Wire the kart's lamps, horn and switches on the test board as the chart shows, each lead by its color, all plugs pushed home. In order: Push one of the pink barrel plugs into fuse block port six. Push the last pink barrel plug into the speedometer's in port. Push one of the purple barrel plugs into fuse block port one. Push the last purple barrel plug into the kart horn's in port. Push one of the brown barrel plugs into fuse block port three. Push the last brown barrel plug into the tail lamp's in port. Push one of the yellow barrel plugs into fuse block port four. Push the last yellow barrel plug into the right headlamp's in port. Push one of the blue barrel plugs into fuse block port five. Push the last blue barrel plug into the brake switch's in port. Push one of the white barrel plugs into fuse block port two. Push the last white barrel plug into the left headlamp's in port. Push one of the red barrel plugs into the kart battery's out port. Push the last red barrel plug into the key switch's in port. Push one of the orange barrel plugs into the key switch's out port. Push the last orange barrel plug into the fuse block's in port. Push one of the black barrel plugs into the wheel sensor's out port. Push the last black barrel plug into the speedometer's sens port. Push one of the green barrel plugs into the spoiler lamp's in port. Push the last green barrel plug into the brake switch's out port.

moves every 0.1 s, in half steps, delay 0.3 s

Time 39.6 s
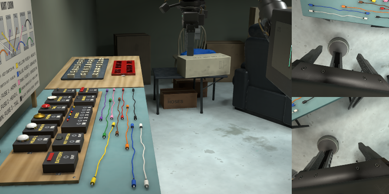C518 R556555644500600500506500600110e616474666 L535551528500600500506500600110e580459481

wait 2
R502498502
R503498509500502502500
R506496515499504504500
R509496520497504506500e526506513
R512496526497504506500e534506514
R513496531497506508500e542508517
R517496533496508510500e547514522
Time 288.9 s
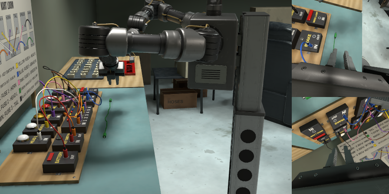C518 R442589661424558472505461408023e512527738 L459606635499577564600499502022e457542529

R546504563451522463500 L480564558e496540560
R546506564454522462500 L485568542500496500500e500544549
R546506564454524460500 L489558527500498502500e501536531
R546504564456524458500 L493542515
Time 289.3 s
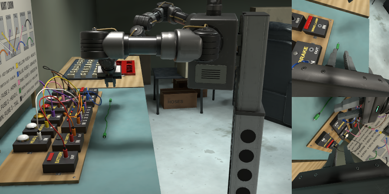C518 R451590673432562461481434427023e528532753 L454616651496577564600499506022e455549545

R546504563459526457500 L497522506
R546504563463526455500 L500506502
R546506564465526454500
R546504566465528454500
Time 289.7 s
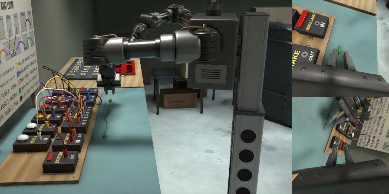C518 R459591684441565453456425451023e541535760 L453624655495577564600500507022e455554550

R546504566468528452500
R546506564472528451500e543498509
R546506564474530449500
R546506564476532449500
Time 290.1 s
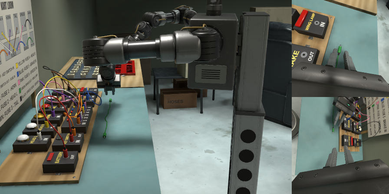C518 R469592698454570445424437484023e557538765 L453624655495577564600500507022e455555550

R546506566478532448500
R546506566482532448500
R542504564486532451500
R539504555489528456500
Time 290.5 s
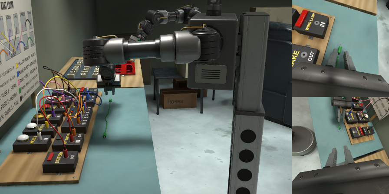C518 R478593710466573441407465510023e564538767 L453624655495577564600500507022e455555550

R530502541491520466500
R520502528494514477500
R508502513
R503502505501502496500
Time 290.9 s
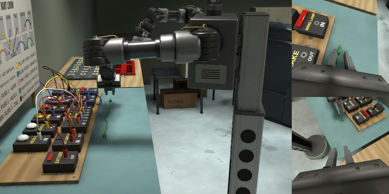C518 R486594721476576439405495530023e566538767 L453624655495577564600500507022e455555550

hold
hold
hold
L499510508
